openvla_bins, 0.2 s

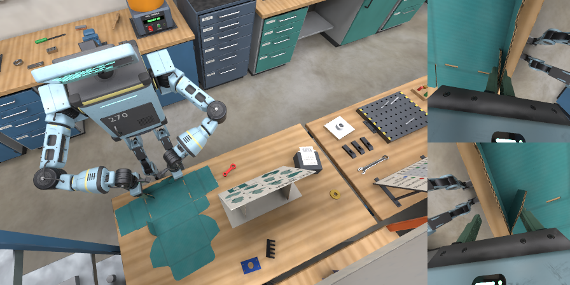R -382 255 1136, 16 44 88, 32 82 -47, 80. L -211 191 1166, -7 55 83, -47 -76 46, 7. Base. Camera 1151, -4 -49 -87

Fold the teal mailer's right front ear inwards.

129 128 128 128 127 128 186 128 128 128 128 128 128 10 128 128 128
